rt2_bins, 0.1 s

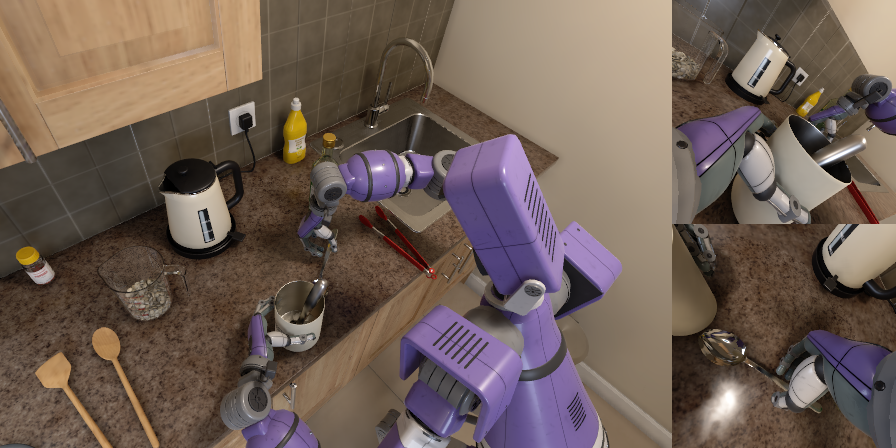R 500 99 59, -44 -32 -84, 68 49 -54, 26, tips 15 27 124, 24 67 125, 7 67 125, -10 40 66. L 401 289 80, 1 -96 -29, -100 -1 0, 96, tips 15 20 118, 21 -98 126, 4 -99 126, -13 -98 121. Camera 76 569 894, 43 -50 -76, -67 -74 10

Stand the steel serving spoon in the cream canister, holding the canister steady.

0 128 129 122 128 128 128 187 128 128 128 128 128 128 128 128 128 128 128 128 128 128 128 128 128 128 21 128 128 128 128 128 128 128 128 128 128 128 128
